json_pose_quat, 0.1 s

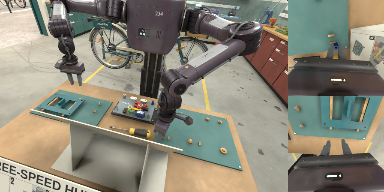R 352 -354 95, 0 0 -100, 17 -99 0, 36. L 503 165 25, -1 0 -100, 97 -24 -1, 13. Base. Camera 908 144 548, -78 -15 -61, -25 97 8
{"right": {"position": [0.352, -0.354, 0.095], "rotation": [0.001, 0.997, 0.083, -0.001], "gripper": 0.036}, "left": {"position": [0.503, 0.165, 0.025], "rotation": [0.002, -0.786, -0.618, 0.002], "gripper": 0.013}, "base": [0.000, 0.000, 0.000]}

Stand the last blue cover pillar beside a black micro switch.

{"left": {"position": [0.502, 0.165, 0.030], "rotation": [0.001, -0.786, -0.618, 0.001], "gripper": 0.009}}
